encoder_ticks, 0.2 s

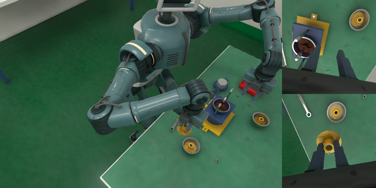R joints 111 67 -88 120 -72 104 -35, 363 -280 228, 0 0 -100, 100 1 0, 21. L joints 116 17 -106 84 115 -85 -27, 479 44 210, 1 0 -100, 100 1 1, 36. Torso joints 333. Base. Camera 488 -670 912, -41 45 -79, 74 68 0
3306,2811,1048,3410,1224,3230,1646,21,3367,2244,839,3009,3359,1084,1744,36,333,0,0,2048

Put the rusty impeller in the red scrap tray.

3302,2803,1063,3414,1235,3236,1662,0,3392,2217,858,3090,3381,1103,1847,36,334,0,0,2048
